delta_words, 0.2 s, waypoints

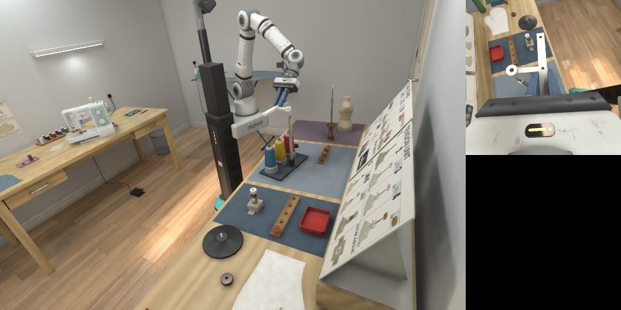R 152 376 1098, -48 71 -52, -73 0 68, 17. Base. Camera 1493, -7 48 87, 99 15 0

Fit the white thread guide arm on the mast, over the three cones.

R right 6 down 4 away 7 tipaway 0 close 17 B500500500
